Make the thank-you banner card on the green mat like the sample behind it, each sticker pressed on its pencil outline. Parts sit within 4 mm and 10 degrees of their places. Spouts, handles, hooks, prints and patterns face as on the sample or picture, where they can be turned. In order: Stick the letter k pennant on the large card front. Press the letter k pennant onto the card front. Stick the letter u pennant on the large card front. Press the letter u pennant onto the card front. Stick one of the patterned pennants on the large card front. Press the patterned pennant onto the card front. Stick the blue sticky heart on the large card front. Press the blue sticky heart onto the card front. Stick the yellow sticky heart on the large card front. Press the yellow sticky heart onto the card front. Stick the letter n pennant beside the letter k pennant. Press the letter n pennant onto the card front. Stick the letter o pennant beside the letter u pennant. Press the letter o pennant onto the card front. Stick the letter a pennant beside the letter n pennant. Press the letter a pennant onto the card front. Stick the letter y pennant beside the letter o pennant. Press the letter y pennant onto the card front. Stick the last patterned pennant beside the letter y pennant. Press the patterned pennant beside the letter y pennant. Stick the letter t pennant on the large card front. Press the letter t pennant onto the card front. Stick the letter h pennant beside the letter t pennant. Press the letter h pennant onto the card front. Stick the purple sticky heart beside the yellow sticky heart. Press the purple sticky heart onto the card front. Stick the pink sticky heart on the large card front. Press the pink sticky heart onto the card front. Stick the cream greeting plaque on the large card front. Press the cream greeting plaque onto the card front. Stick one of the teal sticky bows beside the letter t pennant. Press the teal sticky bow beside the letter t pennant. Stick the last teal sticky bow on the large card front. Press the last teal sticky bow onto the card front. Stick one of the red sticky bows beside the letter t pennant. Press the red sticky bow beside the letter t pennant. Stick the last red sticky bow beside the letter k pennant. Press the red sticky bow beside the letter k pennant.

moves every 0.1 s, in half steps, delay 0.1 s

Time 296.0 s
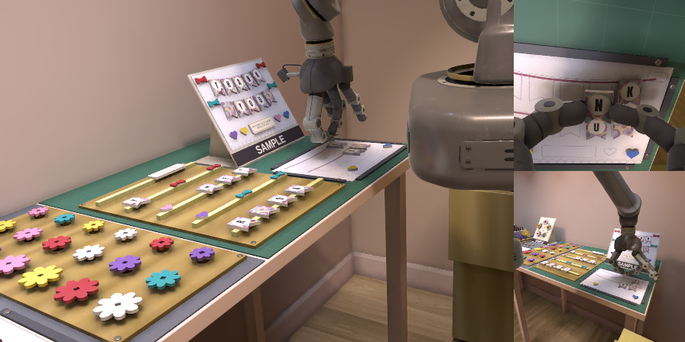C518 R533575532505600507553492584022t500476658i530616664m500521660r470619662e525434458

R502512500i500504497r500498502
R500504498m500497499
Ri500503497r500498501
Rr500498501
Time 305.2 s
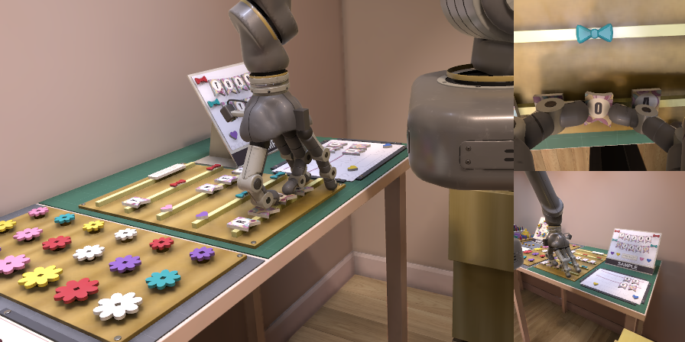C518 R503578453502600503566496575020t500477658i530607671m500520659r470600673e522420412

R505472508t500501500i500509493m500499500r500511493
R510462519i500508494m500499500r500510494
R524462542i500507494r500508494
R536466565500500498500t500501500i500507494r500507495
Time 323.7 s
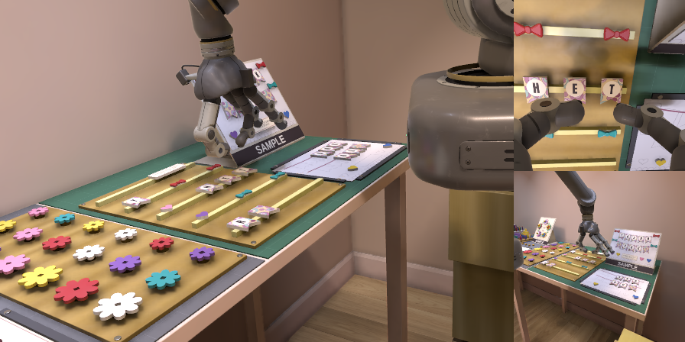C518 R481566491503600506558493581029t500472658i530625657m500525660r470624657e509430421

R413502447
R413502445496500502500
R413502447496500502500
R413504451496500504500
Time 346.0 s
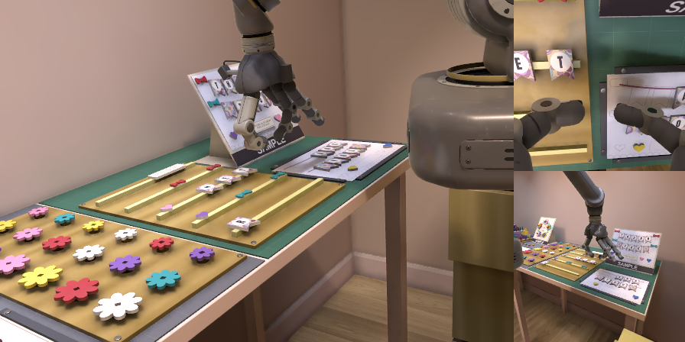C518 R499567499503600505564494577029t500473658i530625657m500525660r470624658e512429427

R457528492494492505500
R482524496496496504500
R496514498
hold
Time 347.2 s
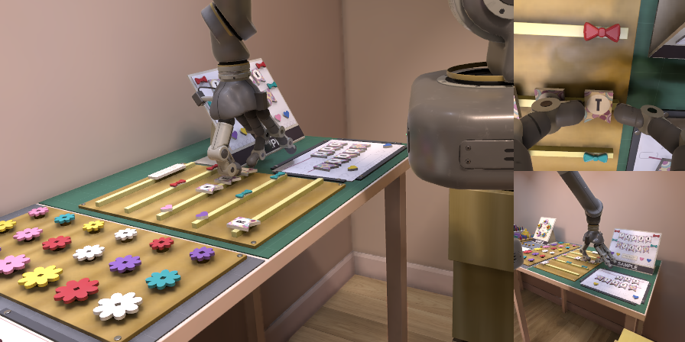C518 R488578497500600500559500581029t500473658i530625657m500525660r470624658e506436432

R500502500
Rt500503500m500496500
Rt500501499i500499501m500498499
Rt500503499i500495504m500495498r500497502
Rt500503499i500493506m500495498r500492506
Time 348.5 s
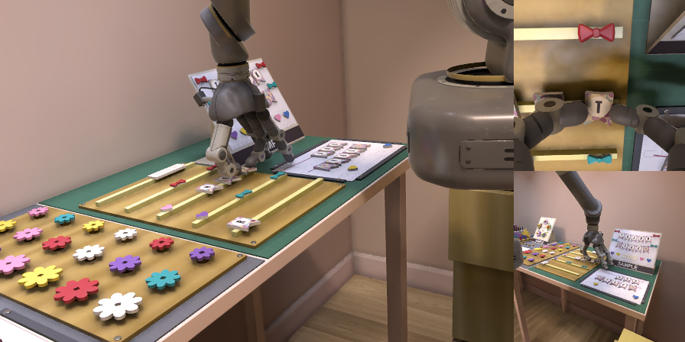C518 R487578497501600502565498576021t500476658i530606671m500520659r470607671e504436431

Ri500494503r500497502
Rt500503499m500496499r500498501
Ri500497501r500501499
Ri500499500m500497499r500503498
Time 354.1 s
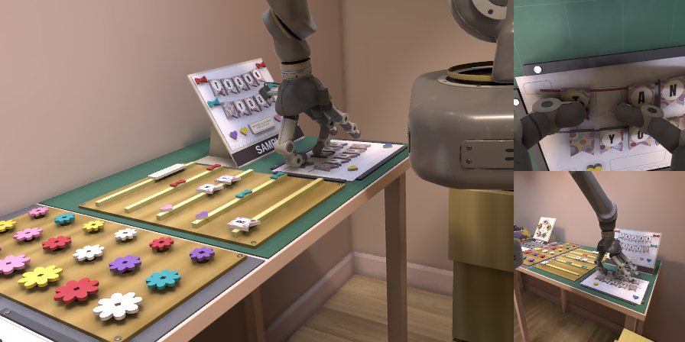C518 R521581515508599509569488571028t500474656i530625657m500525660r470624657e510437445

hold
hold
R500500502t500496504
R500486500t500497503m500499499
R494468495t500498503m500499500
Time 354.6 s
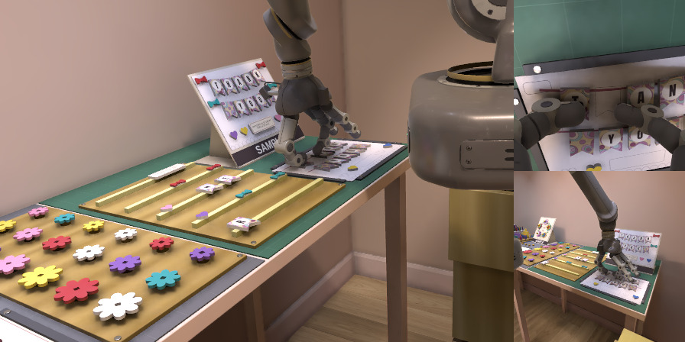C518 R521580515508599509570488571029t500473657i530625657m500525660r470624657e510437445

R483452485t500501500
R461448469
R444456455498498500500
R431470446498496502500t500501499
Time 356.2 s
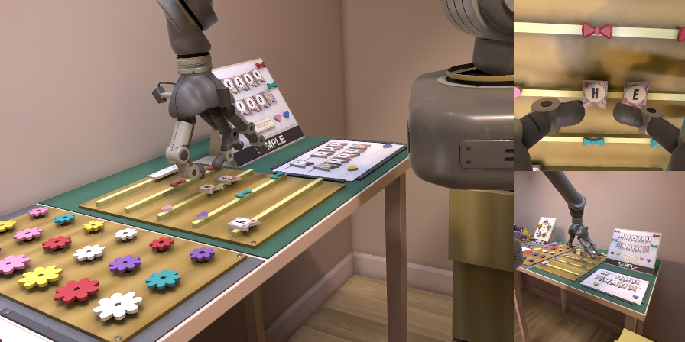C518 R472572476501600501559499580029t500473658i530625657m500525660r470624657e505433414

hold
hold
hold
R500508502
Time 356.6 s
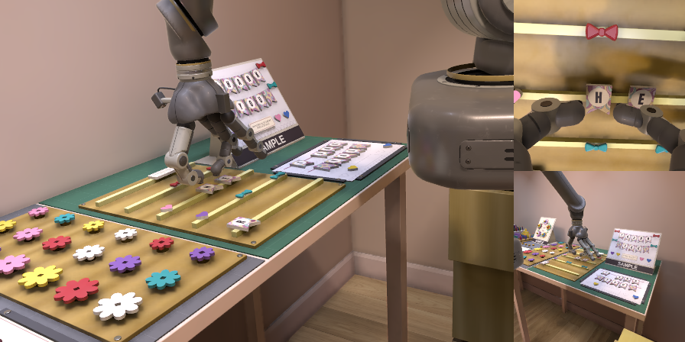C518 R472573476500600501559499581029t500473658i530625657m500525660r470624657e504433415

R500516500
R500520500
R502518500
R500514500
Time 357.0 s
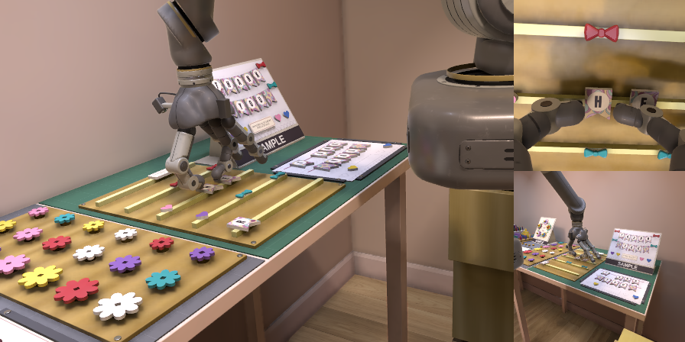C518 R472576476500600501559500581029t500473658i530625657m500525660r470624657e503435416

R500508500
hold
Rm500501500
R500500500498500500500t500504500m500497500
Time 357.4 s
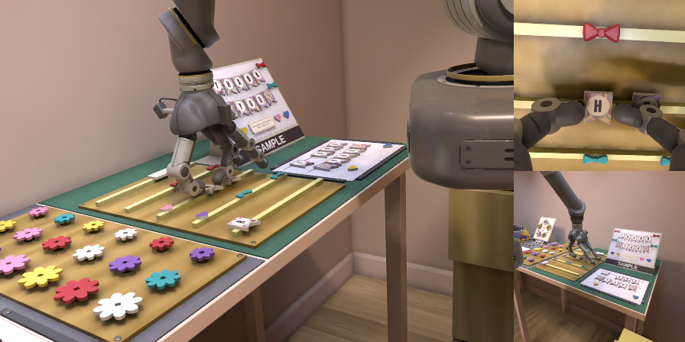C518 R472578476500600501559499581028t500473658i530625657m500524660r470624657e502436416

Rt500501499i500499501m500498499r500499501
Rt500503499i500493506m500495498r500494505
Rt500503499m500494498r500493506
Rt500503499i500493506r500492506
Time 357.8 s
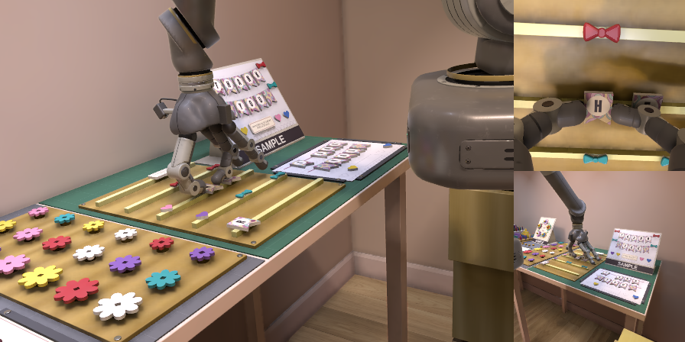C518 R472578476500600500559500581023t500475657i530622659m500521659r470622659e502436417

Rt500503499i500492506r500492506
Rt500504499i500492506m500496499r500492506
R500500500502506500500t500504498i500492506m500495498r500492505
R500500500502512500500i500492505r500492505
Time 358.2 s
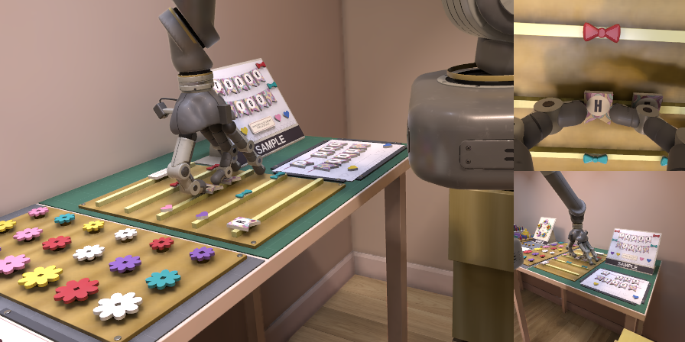C518 R472578476500600500560500580022t500475658i530613666m500521659r470612667e502436417

R500500500504512498500i500492505r500492505
R500498500504510496500i500492505r500492505
R500498500504506498500i500492504r500492505
Rt500504499m500496499r500492504
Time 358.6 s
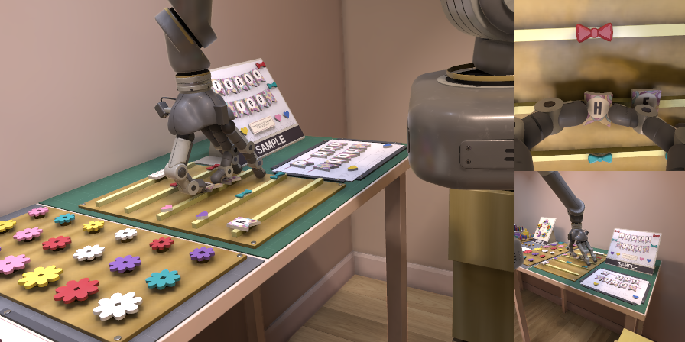C518 R472578476502600503566497575019t500476657i530604672m500519659r470603672e501437414

Ri500497501r500495502
Ri500498501m500498500r500499500
Rt500502500i500502499r500504498
R500494500t500501500i500506496m500499500r500508496
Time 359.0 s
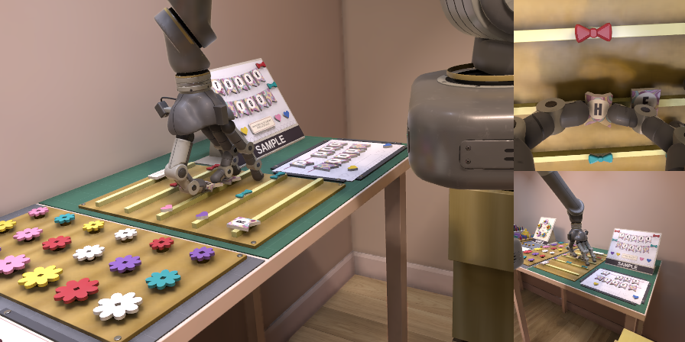C518 R472578476502600503566496575018t500477658i530599674m500519659r470598675e501437413

R500484500i500510494r500511494
R508472505i500512493m500499500r500512493
R519462514t500500499i500511493m500500499r500511493
R539460533i500509494r500509494
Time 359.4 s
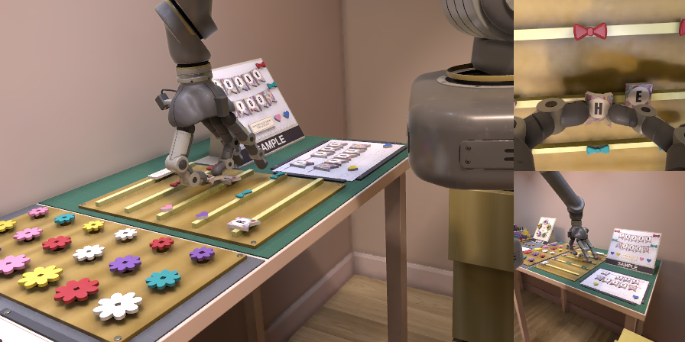C518 R473573477502600503566496575019t500477658i530609668m500519660r470610669e503435412

R561464551i500507495r500507495
R574476562i500506496m500499500r500506496
R578486566i500505497r500504496e518490543
R580494565t500501500
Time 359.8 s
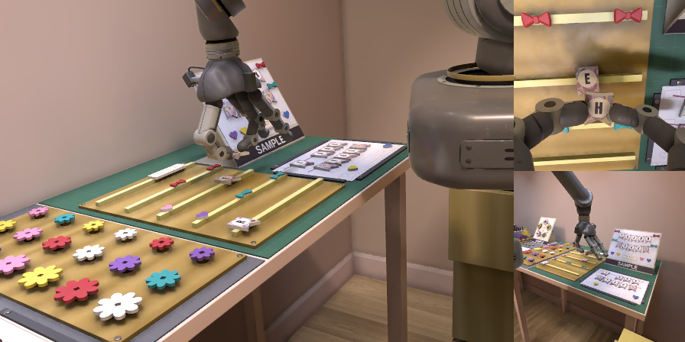C518 R485567487501600503566497575021t500477658i530617663m500520659r470618663e509429418

R580496565r500501499
R580500567500498498500
R580506567i500501499r500500501
R578514566
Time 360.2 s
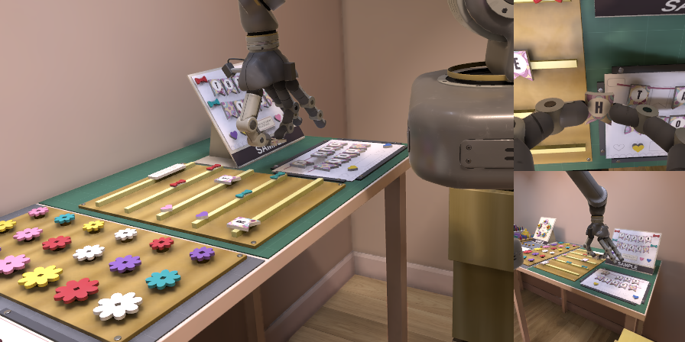C518 R505566503502600503565497576021t500476658i530620661m500521660r470620661e513428429

R576520562r500499501
R565532553500498500500i500499500r500501499
R548542540i500499501r500502498
R526538524
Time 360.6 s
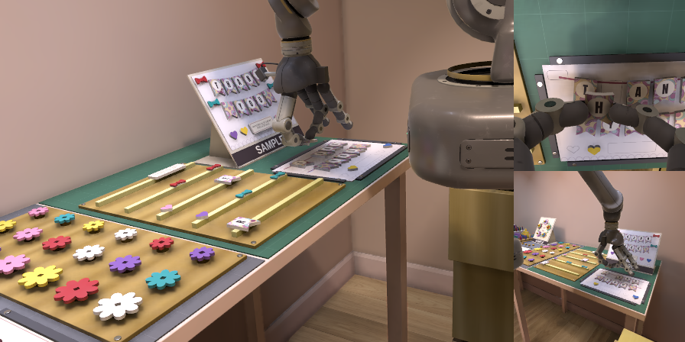C518 R520572516502600502565497576021t500476658i530620661m500521660r470619662e516432444

R511526507
R504512502
Ri500502498
Ri500502498
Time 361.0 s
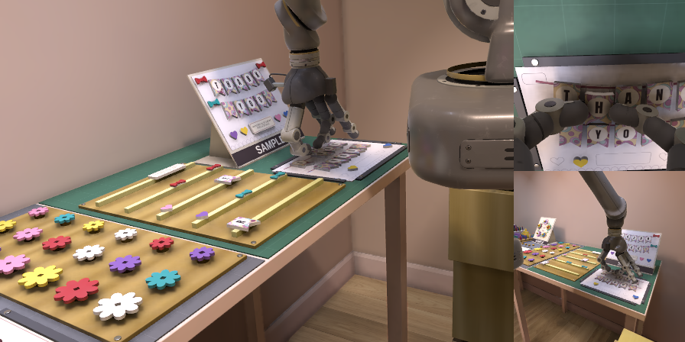C518 R523577518502600502565497576021t500476658i530620661m500521660r470618662e516435450

hold
R500500498i500499500
R498506498
R498512498
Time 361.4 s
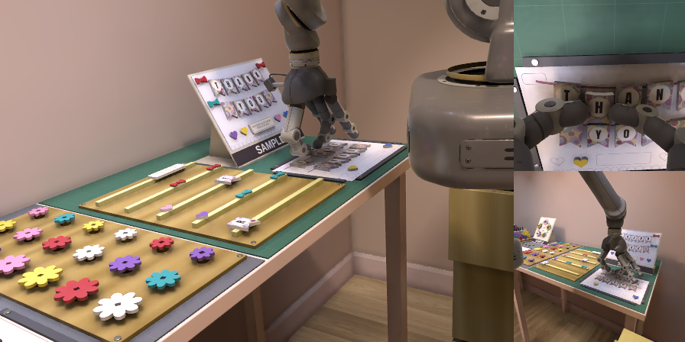C518 R523577518502600503565497576021t500476658i530621660m500521660r470618662e516435450

R500514500
R500512500
R500508500
R500504500
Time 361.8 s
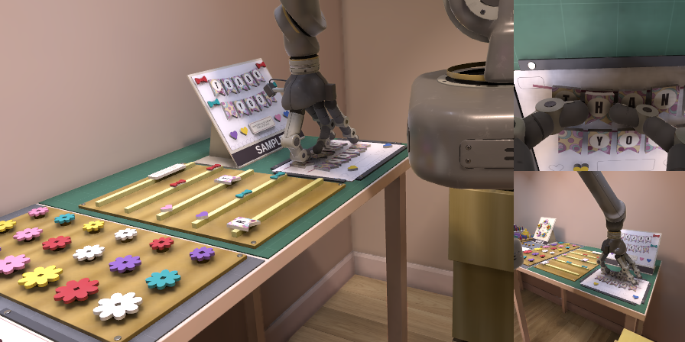C518 R522580518502600502565497576021t500476658i530620660m500521660r470618662e515437451

R500502500
Rr500503497
Rt500501500m500499500r500501499
Rt500499500m500501500r500501500
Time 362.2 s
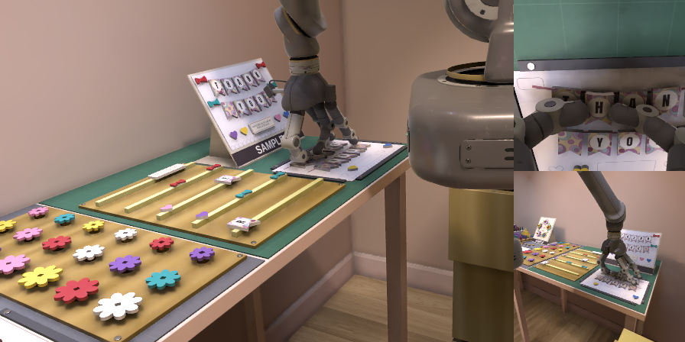C518 R522581518502600503565497576021t500477658i530620660m500521660r470618663e515437451

Rt500497500m500502500
Rt500496500m500504500
Rt500496500r500501500
Rt500496501m500503500r500498502
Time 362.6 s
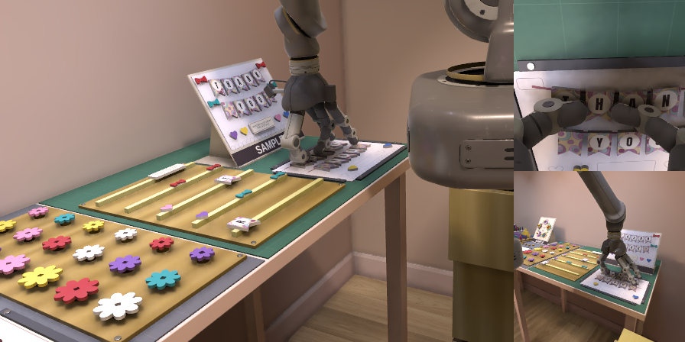C518 R522581518502600502565497576025t500475657i530620660m500523660r470618662e515437452

Rr500498502
Rt500497501r500499500
Rr500501499
Rt500497501
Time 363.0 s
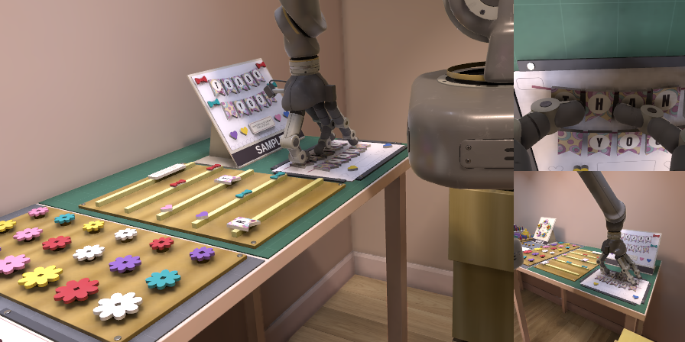C518 R522581518502600502565497576030t500472657i530620660m500525660r470616664e515437452

Rr500503497
Rr500504497
Rr500505496
hold
R500500498502500500500r500502498
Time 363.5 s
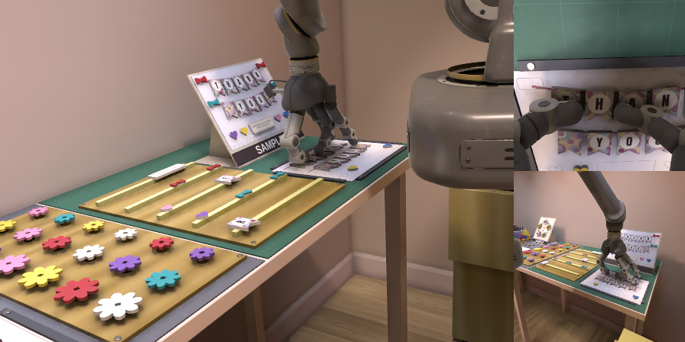C518 R522581518502600503565497576031t500471658i530620660m500525660r470618663e515437451

R500494498506500495500t500499501
R500488500511500491500r500499501
R509488511511500491500t500501500i500501499r500503498
R520492522507500493500i500503498r500506495
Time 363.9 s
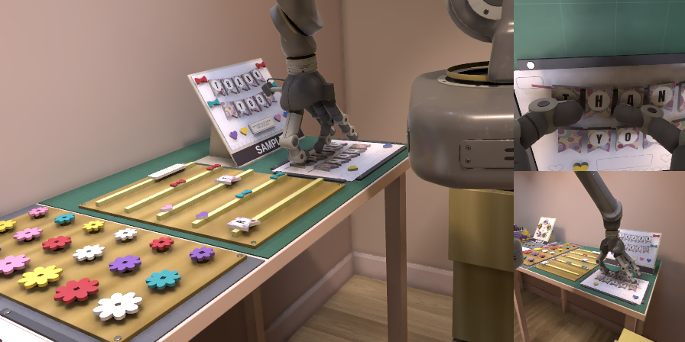C518 R523579518506600508564490576032t500470658i530620660m500525660r470616664e513436448

R522500524t500502500r500506495
R518508519i500503498
R509512509r500505496
R502512504i500501499
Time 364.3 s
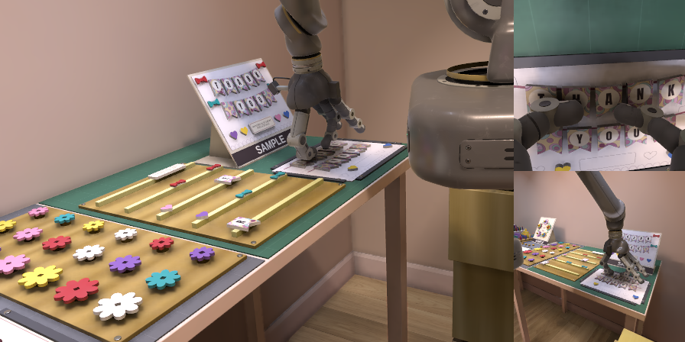C518 R527579522508599510564487576030t500472658i530624658m500525660r470622660e513437449

R500512502
R500514502r500502498
hold
R502512502
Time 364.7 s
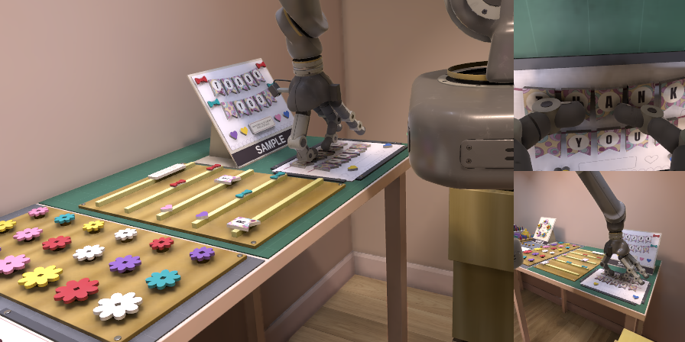C518 R527581522507599509564488576028t500474656i530624657m500525660r470622659e513438451

R502510502502500498500t500497503r500503497
R502510502t500497504
R502508502t500497504
R502500502t500497505
R500486498t500501503m500495499r500503497
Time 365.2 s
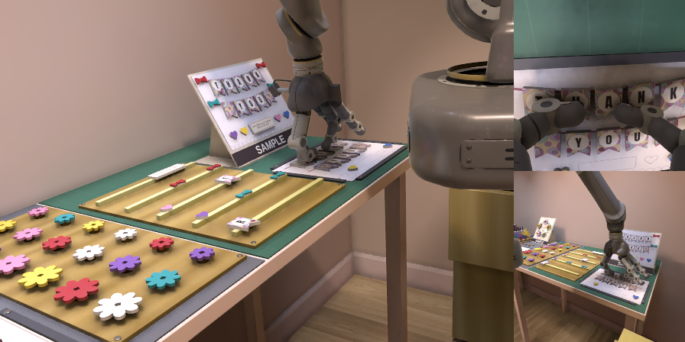C518 R527580523507599510564488576029t500473656i530624657m500525660r470622660e513438451

R493466491t500501501m500499500
R486448477t500503498i500497502m500496498r500501499
R468446453t500503498i500494505m500497499r500499501
R450456430t500500499i500501500m500499500r500503497
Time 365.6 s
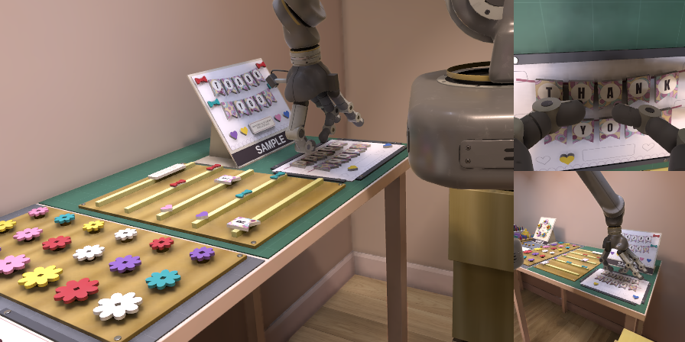C518 R526573520508599510564487576026t500473658i530624657m500523660r470621660e514434445

R441472417498498500500t500501500i500499501m500498500r500502498
R438484413496498502500t500501500i500495504m500498500r500499500
R438492413496498502500t500503500i500502498m500499500r500504496
R438498411496498502500t500502500i500502498m500498500r500505496
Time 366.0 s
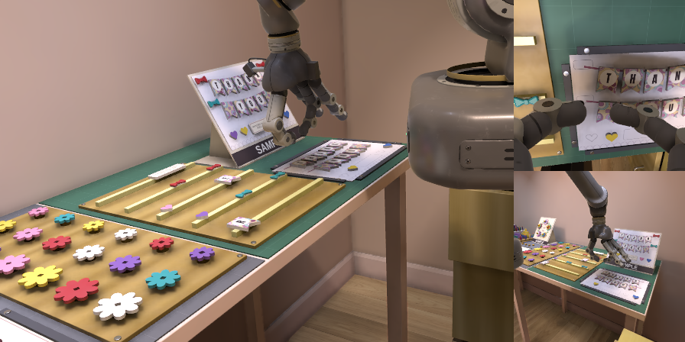C518 R513566503507599510564488576023t500475658i530621660m500520659r470619662e514427428

R438500411494498503500t500502500i500505496m500501501r500508493
R438500411494496503500i500501500m500498500r500505495
R438500413494496503500i500502499m500501501r500505496
R438500411494496505500r500505496
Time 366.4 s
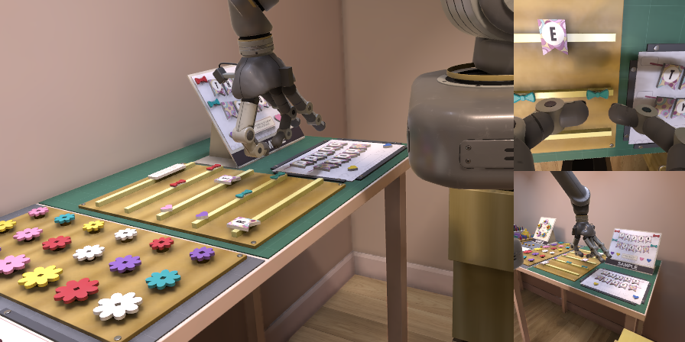C518 R499566483505600507562491578020t500477658i530624657m500520660r470621660e515424414

R438502411494496505500r500503497
R438502413494498505500m500501500r500503497
R438506413494498505500e498506452
R440510415e494510454
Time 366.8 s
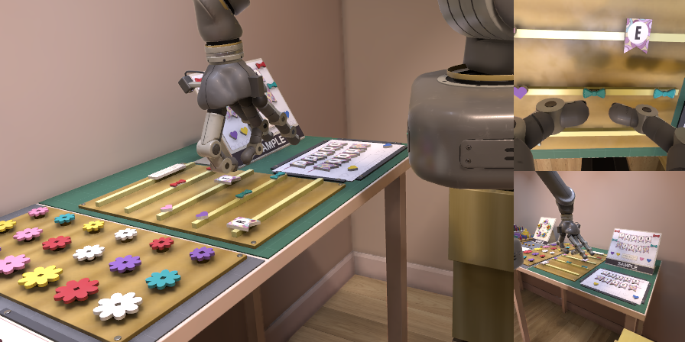C518 R486566463502600504561496579020t500477658i530625657m500520660r470623658e516423403

R445518422496498502500e489514465
R454526436496498502500
R472528460496498502500
R486524481
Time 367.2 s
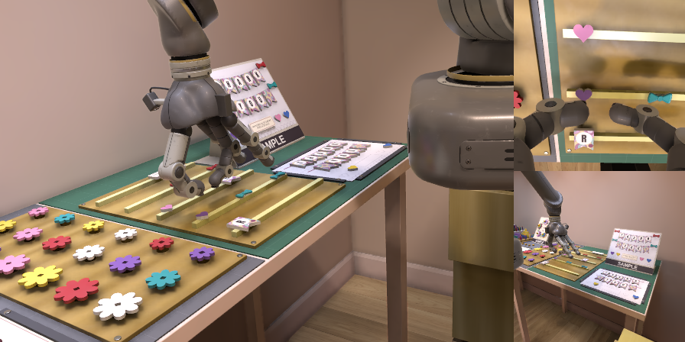C518 R474570446501600502560498580020t500477658i530625657m500521660r470625657e514427394

hold
R500504500
hold
hold
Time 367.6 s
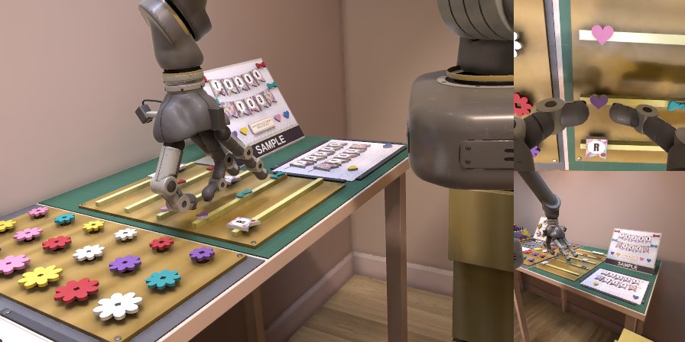C518 R472573444500600501559500581020t500477658i530625657m500521660r470625657e511428394

R502508500
R502516500
R500520500
R498518500
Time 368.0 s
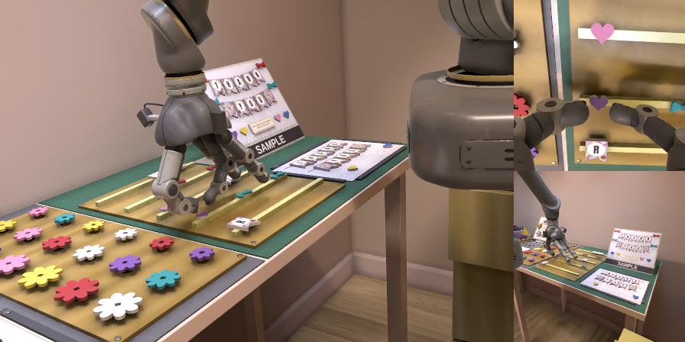C518 R472575444500600500559500581020t500477658i530625657m500521660r470625657e510429394

R500512500
R500506500
R500504500
hold
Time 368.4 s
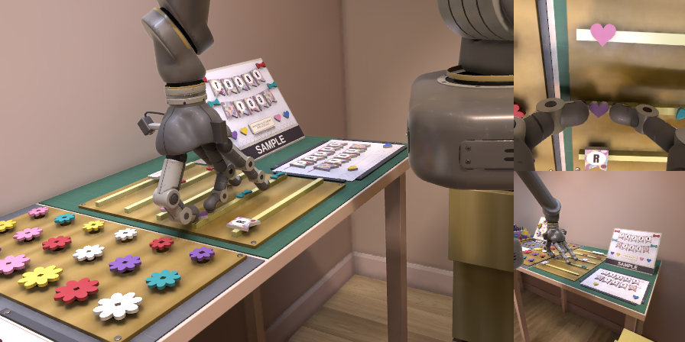C518 R472578444500600500559500581020t500477658i530625657m500521660r470625657e508431395

hold
Rt500504500m500496500
Rt500505500m500495500
Rm500495500
Rt500500499m500499499
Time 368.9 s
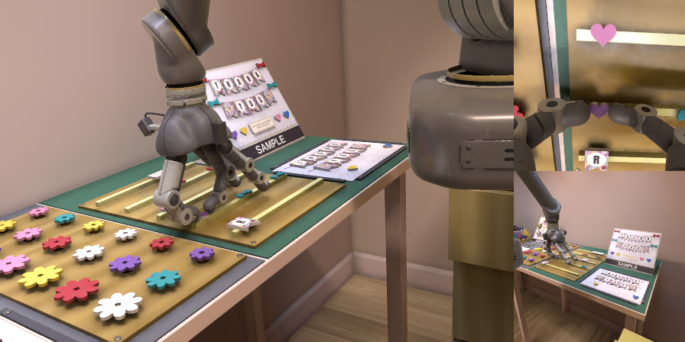C518 R472578444500600500559500581016t500479658i530625657m500519660r470625657e508431395

Rt500501498i500498502m500496497r500496503
Ri500496503r500493506
Rt500503499i500495504m500495498r500493506
R500498500i500496504r500494505
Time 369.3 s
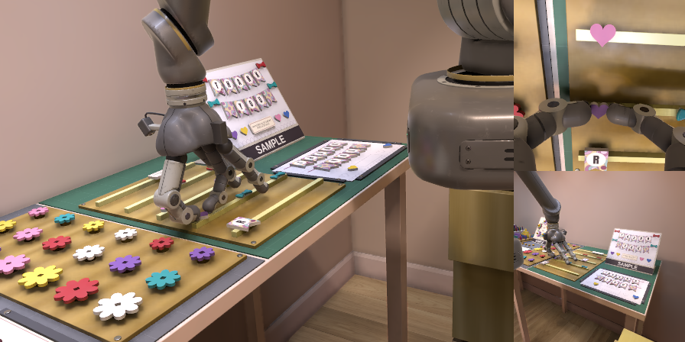C518 R472578444500600500559500581015t500479657i530622660m500518659r470620660e508431395

R500496500i500493505m500495498r500493505
R500496500502500498500t500504498i500492506m500494497r500494505
R500496500t500505498m500493497r500493505
R500496500502500500500t500505497i500492505m500492497r500494504
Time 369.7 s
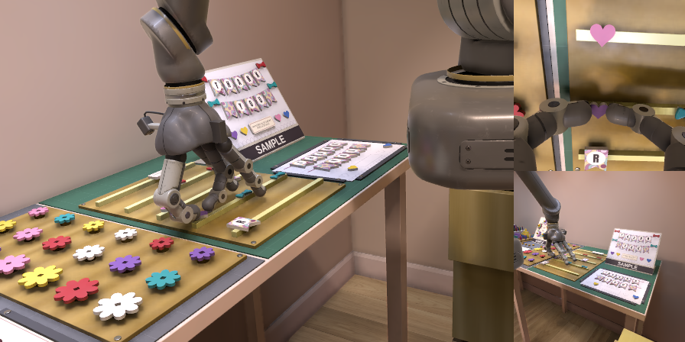C518 R472578444501600501559499581013t500480658i530614665m500516659r470614666e508431394

R500496500502500500500t500505497i500493505r500498501
Rt500506497i500493505m500492497r500497502
Rt500506497i500492504m500492497r500495503
Ri500494503r500493504
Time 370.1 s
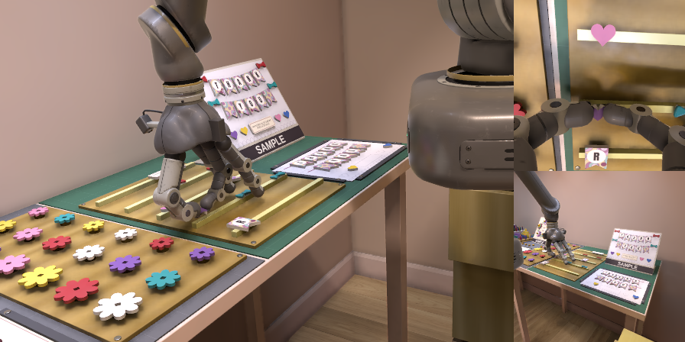C518 R472577444501600502559498581009t500482657i530607671m500514659r470609669e509431393

Rt500504499i500495502m500494498r500494504
Rt500503499i500494503m500497499r500494503
R500494500t500502499i500496502m500499499r500496502
R502486502t500501499i500501500m500499499r500501499
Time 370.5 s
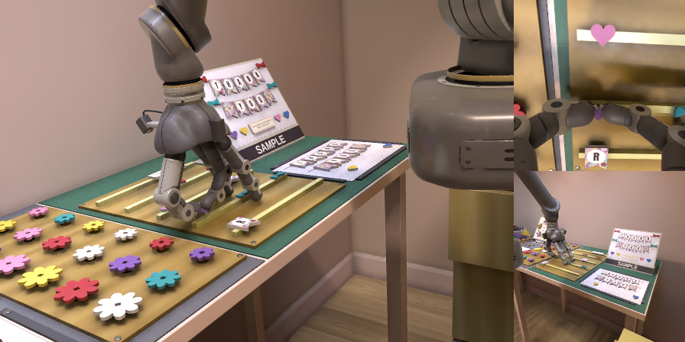C518 R472577444501600502559498581008t500483657i530599674m500514660r470601674e509431393

R510472505t500501500i500507496m500499500r500506497
R521462514i500511494m500499499r500509494
R541462533t500501500i500512493r500510494
R562468547i500511493r500510493
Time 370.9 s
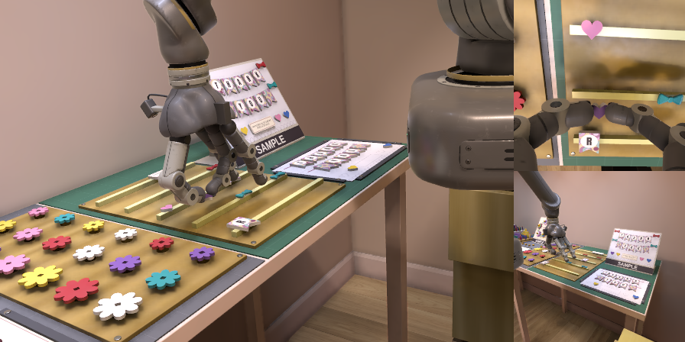C518 R475570446500600502559498581011t500482658i530606671m500516661r470606671e513427393

R577478556502500498500t500501499i500508494r500509494
R584486561t500502499i500504497m500496499r500505497
R584494561502500498500i500501500m500496498r500501500
R584498561502500496500i500497502r500497502
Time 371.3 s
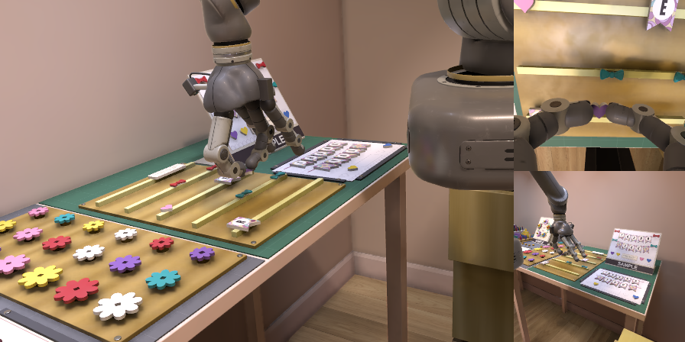C518 R492566459501600503559497581012t500481658i530615664m500517661r470617664e521421401

R584500561504500496500i500495503r500500499
R582500561i500498501r500501499
R584502561504500498500i500498501r500498501
R584506561504500496500r500495503
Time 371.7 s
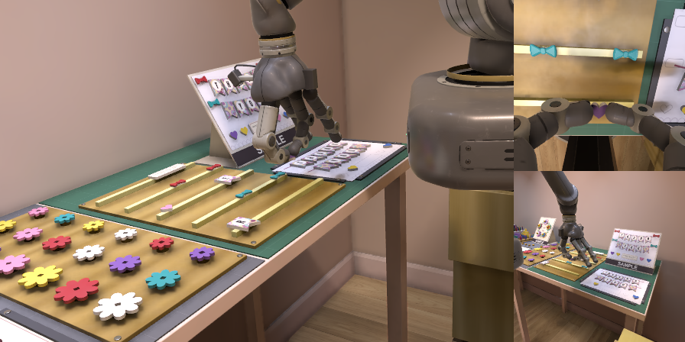C518 R511566472502600505559495581012t500481658i530612667m500516661r470616664e525418411

R581514559504500496500
R577522558
R566534548504500498500
R551542538
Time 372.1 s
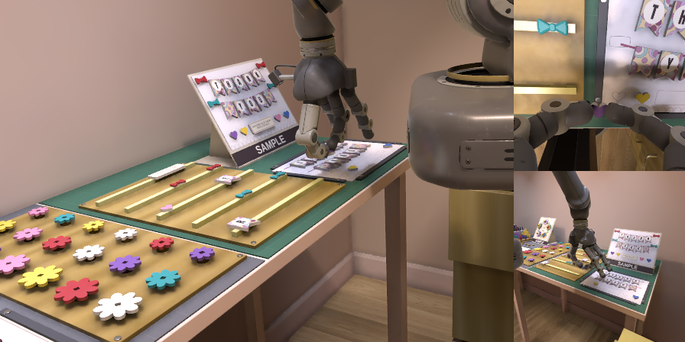C518 R529570485504600507559492581012t500481658i530610667m500516661r470610668e527418424

R528538520
R511526507
R502512502
R500504500
